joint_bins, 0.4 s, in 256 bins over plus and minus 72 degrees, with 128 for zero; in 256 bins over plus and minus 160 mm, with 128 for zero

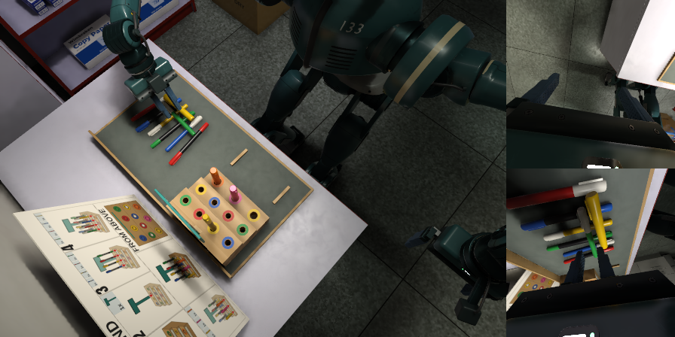R joints 102 63 -105 108 -65 65 -48, 437 -203 74, 2 47 -88, -100 6 1, 24. L joints 15 111 -6 106 112 -94 13, 337 473 188, 0 0 -100, 0 -100 0, 110. Torso joints 304. Base. Camera 598 268 824, -24 -25 -94, -70 72 -2

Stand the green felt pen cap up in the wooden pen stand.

126 126 128 127 127 126 127 56 128 128 128 128 128 128 128 255 128 128 128 128
